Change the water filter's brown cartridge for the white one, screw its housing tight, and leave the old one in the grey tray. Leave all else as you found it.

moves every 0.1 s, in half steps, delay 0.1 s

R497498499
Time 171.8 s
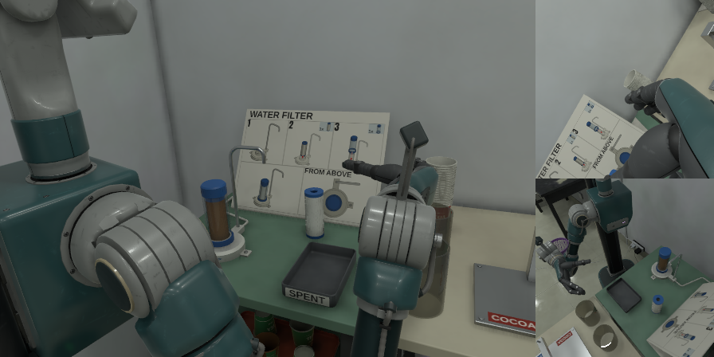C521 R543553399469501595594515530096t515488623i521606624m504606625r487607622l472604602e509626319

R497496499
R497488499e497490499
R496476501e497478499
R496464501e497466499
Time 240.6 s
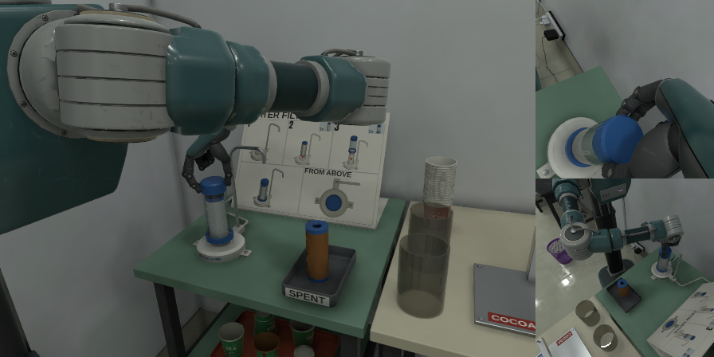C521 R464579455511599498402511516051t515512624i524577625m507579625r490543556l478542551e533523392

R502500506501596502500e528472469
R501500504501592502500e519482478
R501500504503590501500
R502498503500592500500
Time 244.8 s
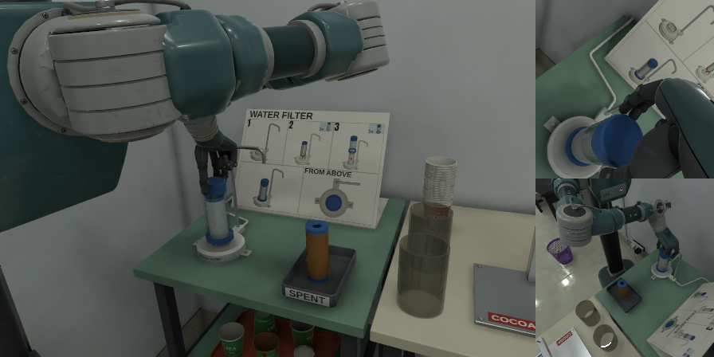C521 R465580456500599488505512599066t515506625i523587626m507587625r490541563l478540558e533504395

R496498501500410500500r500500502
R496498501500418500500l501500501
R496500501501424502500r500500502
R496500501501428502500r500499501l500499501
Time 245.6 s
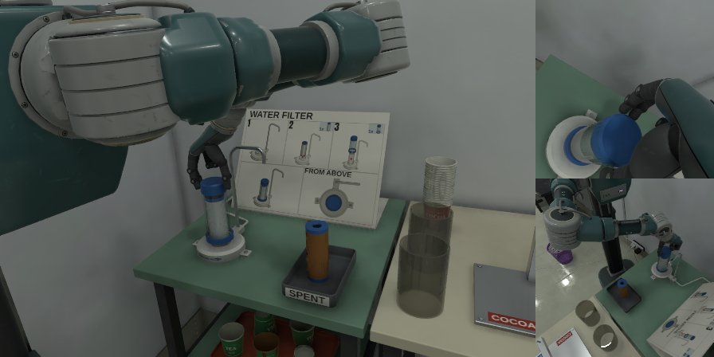C521 R464580455512599495409513539066t515506625i523587626m507587625r490540566l478539560e534516392

R497502495499388498500
R497500495502382499500
R497500495502382499500
R499500496501380497500e440488558
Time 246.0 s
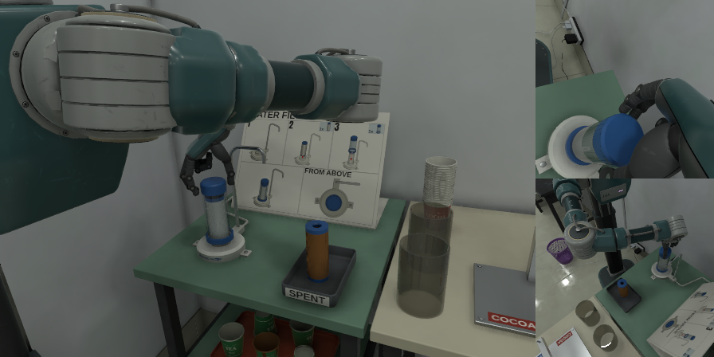C521 R464580455511599506410512459066t515506625i523587626m507587625r490540566l478539560e524524402

R502500496501380497500
R503500498502382496500e443480548
R503500498502382496500
R504498499502380496500e456472535
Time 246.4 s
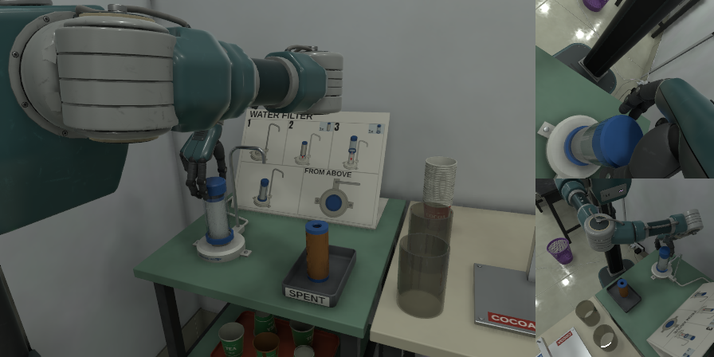C521 R464580454502599513475513404066t515506625i523587626m507587625r490540566l478539560e513520411

R506498501502386496500
R504500502502408496500
R503500501501436497500
R502498499499468498500
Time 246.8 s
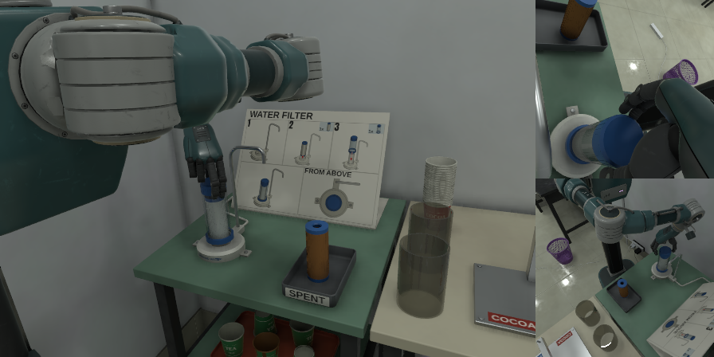C521 R465580455493599513542514410066t515506625i523587626m507587625r490540566l478539560e509516414

R499498498501490497500
hold
hold
R499500498500504500500t500503500i500497500m500496500
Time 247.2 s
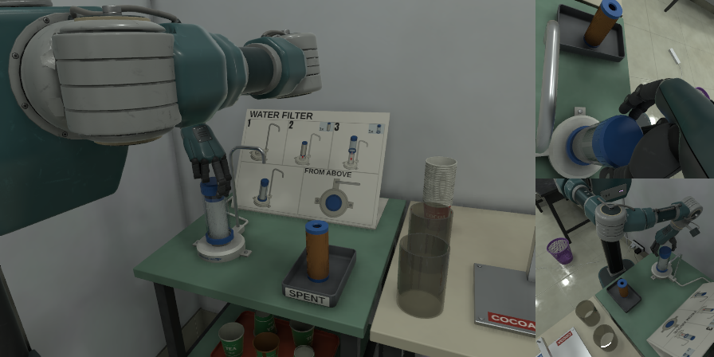C521 R465580455493599511555513417066t515506625i523587626m507587625r490540566l478539560e508515415

R499500498500506500500t500504500i500496500m500495500
R499500498500506500500t500504500i500496500m500495500
R497500499500508500500t500504500i500496500m500495500e498496501
R497500499500516500500t500499500i500495500m500495500
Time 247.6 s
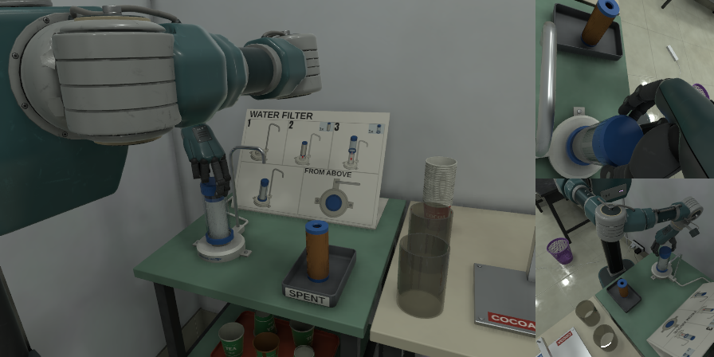C521 R465580455493599511551513415059t515509625i523583626m507582625r490540566l478539560e508515415

R499498498500524500500i500495500m500495500
R498500497500544500500i500495500m499500500
R496500498500568500500t500507499i500497499m500497499
R494500499500592500500t501521498i499492499m500491498r500501498l501501498e522518483
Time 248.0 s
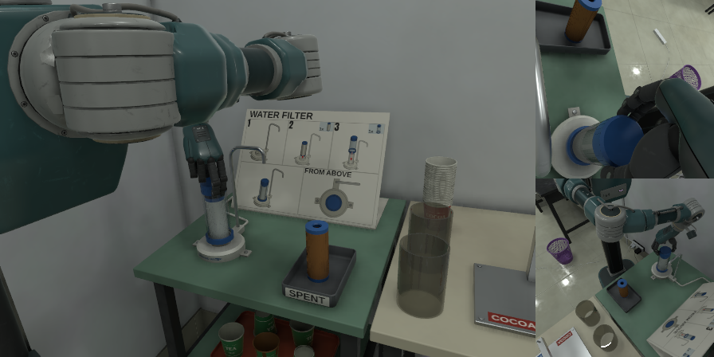C521 R465580454497599513527513405056t515508625i524578626m506579626r490540566l478539560e510518413

R493500500501608502500t502532494i499486497m500484495r500500497
R493500500501614502500t503534493i498484497m499482495r500500497l501501497e542520469
R496500501500616500500t503535492i498481496m499480494r500500497
R494500502500618500500r500500497l500500498e555514453
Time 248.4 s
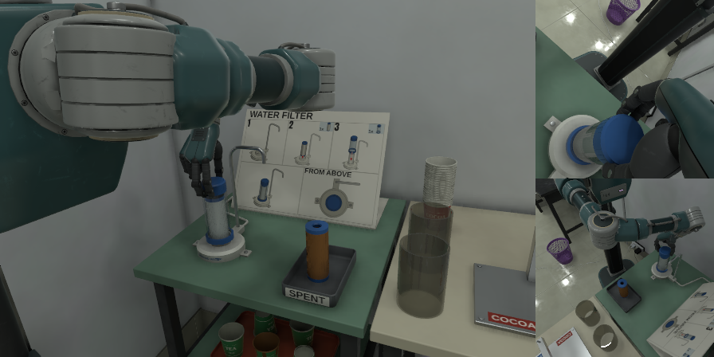C521 R464580455507599512451514414051t515512624i524578625m506578625r490540563l479540557e518522407

R495500503501618502500r500500497l500500498
R498500504501616502500m500481495r500500497l500500498e557504445
R499500506500616500500
R499500506500610500500r499501498l500501498
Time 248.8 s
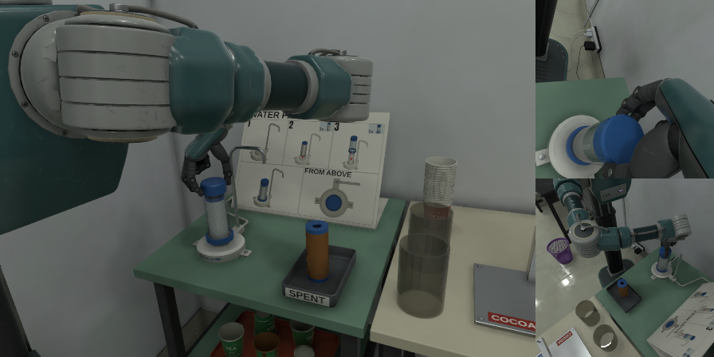C521 R464580455513599502402513483051t515512624i524577625m506578625r491540559l479540554e530523396

R501500504502602499500e536478461
R501498504502596499500
R501498504500592500500m499480494r500501498l500501498
R502498503500590500500e510498486
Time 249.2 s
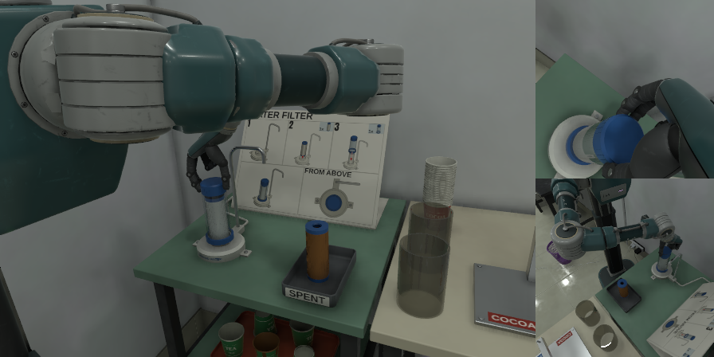C521 R464580455511599492418514555051t515512624i525577625m506578625r490541558l478541553e536518390

R502498503500590500500
R501498502500592500500r500502499
R503498501500598500500
R503498501499606498500
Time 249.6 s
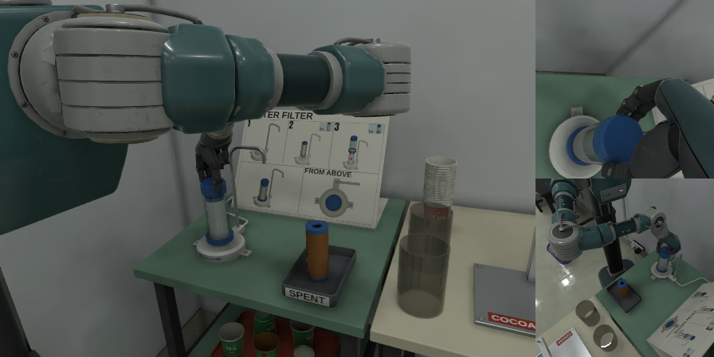C521 R464580456503599487471514595051t515512624i524577625m506578625r490543556l478542551e535521390

R503498501499612498500e463520542
R502498499500616500500
R503498498500618500500
R502498496499618498500e442514554
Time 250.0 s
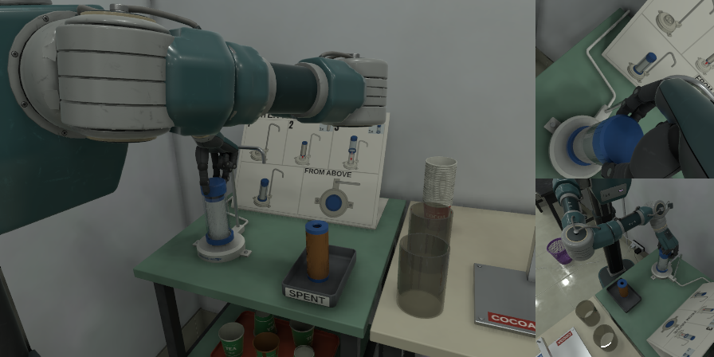C521 R465581456492599489551514585051t515512624i524577625m506578625r490543555l478542551e526528399

R501498494497618499500e442466561
R501498494497616499500e448432559
R499498496499606498500e454462543
R498498494499588498500
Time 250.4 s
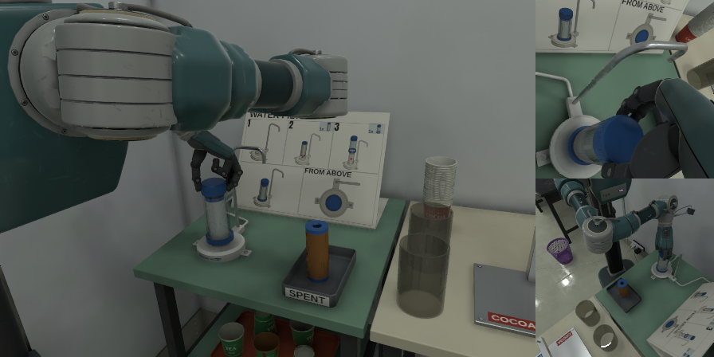C521 R465581455487599498598513516051t515512625i524577625m506577625r490543555l478542551e515520410

R499498496498560501500
R499498496498528501500
hold
hold
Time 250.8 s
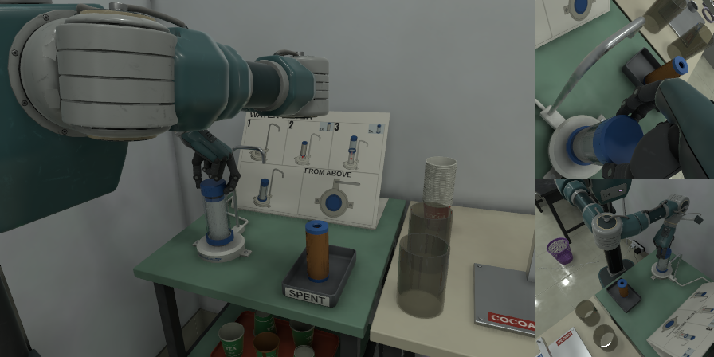C521 R465581455487599502597513480051t515512625i524577625m506577625r490543555l478542551e512524411

R499498498501496502500t502529494i498486497m500485496
R499498498501492502500t501511499i499494499m500494499e504490499
R499498498500486500500t500499500i500501500m500501500
R497498499500478500500t499499500
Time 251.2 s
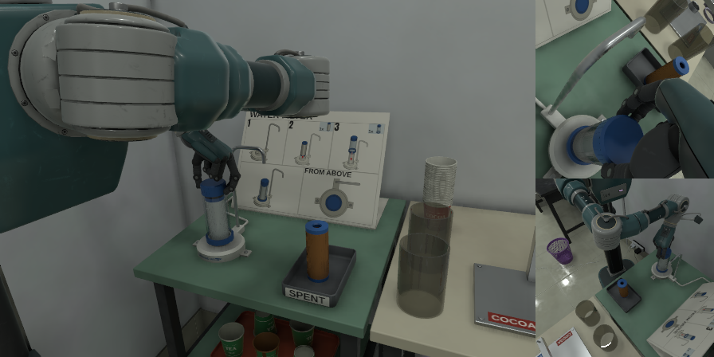C521 R466581455486599502598514483052t516511625i524577625m505578625r490543555l478542551e512522411

R498498501500458500500t498499500i500502500m500502500
R498498501500434500500t499499500i500502500m500502500
R498500504502410499500t499496500i500505500m500505500r500499501l500500501e539462479
R496500505503392501500t500495500i500508500m500507500r500498504l500498504
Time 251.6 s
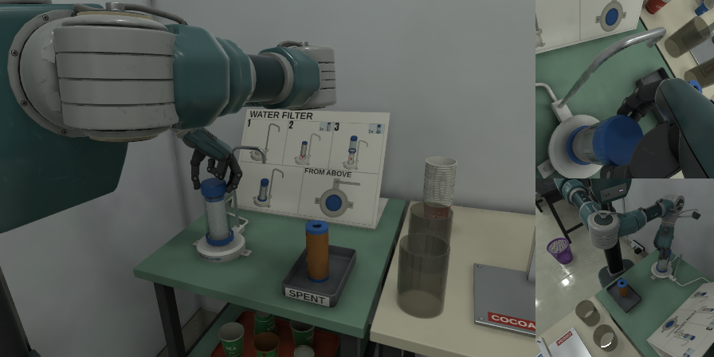C521 R465580455487599497598514513057t515509625i524580625m505580625r490543555l478542551e515519410

R497498502500384500500t500498500i500506500m501505500r500497505l500499503
R496498501500382500500r500499506l501498505e558464451
R496498501500382500500t500502500l500500503
R493498500501382502500r500500502l500500503e550476449
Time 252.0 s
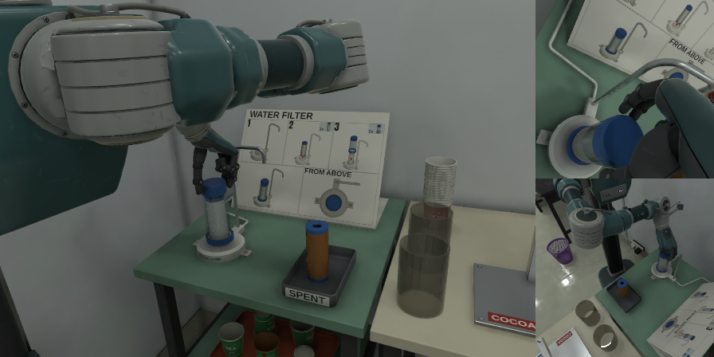C521 R465581456493599488555514582067t515505625i524587625m506586625r490540561l478540555e526511402

R493500500501390502500r500500502l500500502
R494500499503398501500r500500502e523462470
R494500499501408502500r500500502l501500501
R496498501501418502500r500500502l501500501
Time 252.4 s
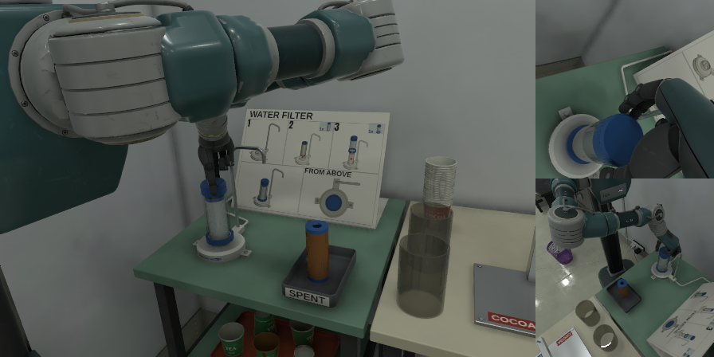C521 R465581455504599486477514596066t515507625i524587625m506586625r490541564l478540558e533504394

R497500499501422502500
R497500499500424500500l500499501
R494500499500424500500e501546502
R493500497500422500500e500586500
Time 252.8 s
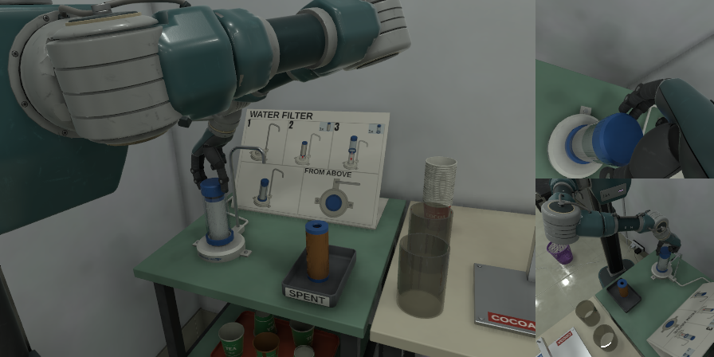C521 R464580456510599491426514566066t515507625i524587625m506586625r490541566l479539559e534502393

R497502495500414500500e488598508
R498502494500400500500
R497500495500388500500
R495500496501384497500
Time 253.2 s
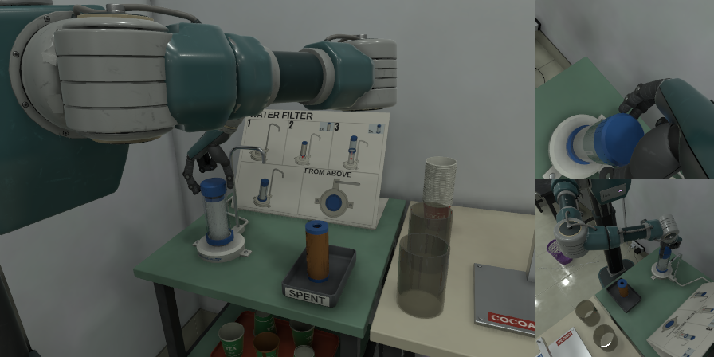C521 R464581455513599499401513507066t515507625i524587625m506587625r490541566l478539560e532519395

R498500497501382497500
R501500494499380498500e440492555
R502500496499380498500
R503500498501382497500e444480545
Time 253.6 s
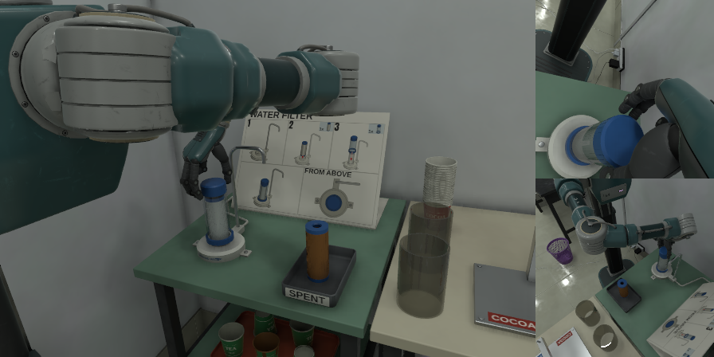C521 R464580454507599511440513421066t515507625i524587625m506587625r490541566l478539560e517520408

R503498498502382496500
R504498499502380496500
R503500501501390497500e472500516
R504500502501412497500
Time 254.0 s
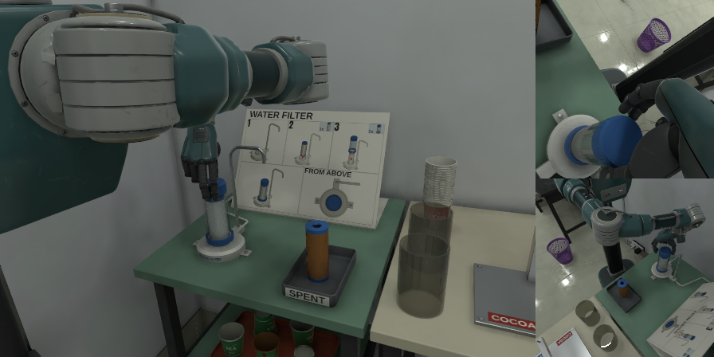C521 R464580454497599514512514402066t515507625i524587625m506587625r490541566l478539560e511517413

R501500502501442497500
R501498502501474497500
R500498500
R500500500502498499500
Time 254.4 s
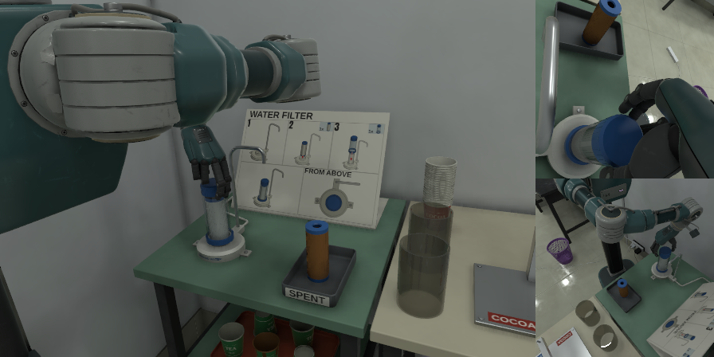C521 R465580455492599511555513417066t515507625i524587625m506587625r490541566l478539560e508517414

R499500498502500499500
hold
hold
R499500498500502500500t500504500i500494500m500495500
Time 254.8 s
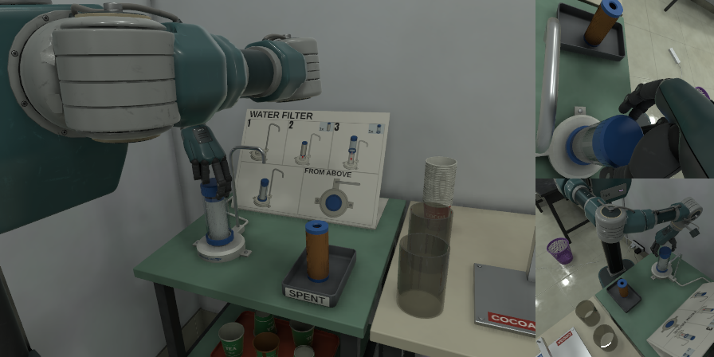C521 R465580455492599511555513417066t515507625i524587625m506587625r490541566l478539560e508517414

R499500498500506500500
R499500498500508500500t500504500i500494500m500495500
R499498498500508500500t500499500i500495500m500495500
R499498498500514500500i500495500m500495500
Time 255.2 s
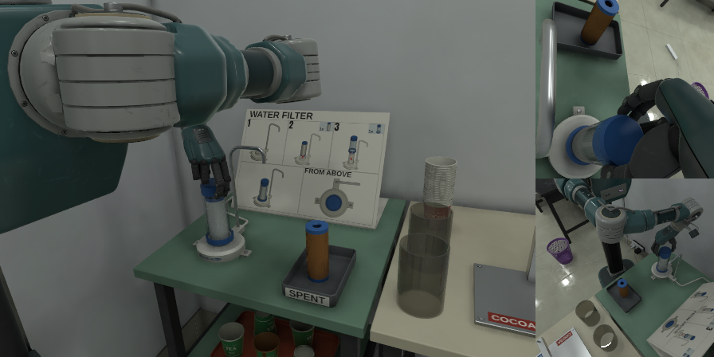C521 R465580455493599511550513415056t515509625i524580625m506580626r490541566l478539560e509517414

R499500498500524500500i500495500m500495500
R496500498500546500500t500505500i499498500m500497499
R493500497500568500500t501519498i499492499m500492497r500500498l501501498e510516491
R492500498500590500500t502532495i498487498m499486496r500500497
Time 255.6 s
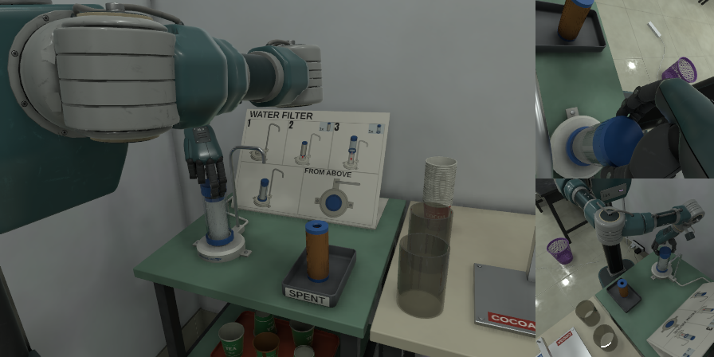C521 R465580454496599513527513405054t515509625i524577625m507578625r490541566l478539560e509519414

R493500500500606500500t503535493i498484497m499484495l501500497e529520478
R493500500501616502500t503536492i498481496m499481495r500500497l500500497
R494500502500618500500r500500497
R494500502500616500500r500500497l500500498e554518451
